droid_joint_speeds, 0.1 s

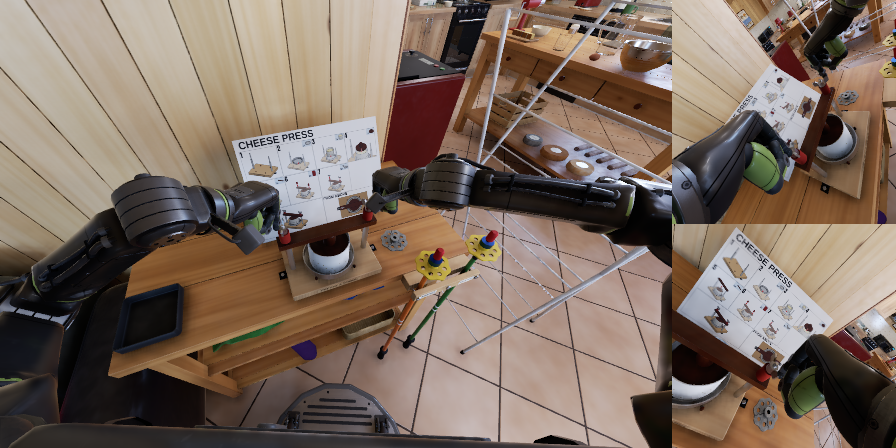R joints 90 44 -94 119 44 -61 65, 508 -84 204, 20 6 -98, 90 37 21, 0, tips 21 44 80, 17 52 126, 6 43 75, -10 40 66, -22 39 59. L joints 47 49 -37 142 47 -88 45, 407 135 241, 20 -9 -98, -89 39 -22, 0, tips 21 -44 80, 17 -48 125, 6 -44 75, -10 -40 66, -22 -39 60. Torso joints 436. Base. Head 2 49. Camera 102 3 602, 66 2 -75, 3 -100 0

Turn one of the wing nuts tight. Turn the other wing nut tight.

[-0.01, -0.02, 0.00, -0.01, -0.01, 0.00, 0.01, 1.00, 0.000, 0.000, 0.000, 0.000, 0.000, 0.000, 0.000, 0.000, 0.000, 0.000, 0.000, 0.000, 0.000, 0.000, 0.000, -0.01, 0.00, 0.00, 0.00, 0.00, 0.01, 0.00, 1.00, 0.000, 0.000, 0.000, 0.000, 0.000, 0.000, 0.000, 0.000, 0.000, 0.000, 0.000, 0.000, 0.000, 0.000, 0.000, 0.001, 0.000, 0.000, 0.00, 0.00, 0.00]
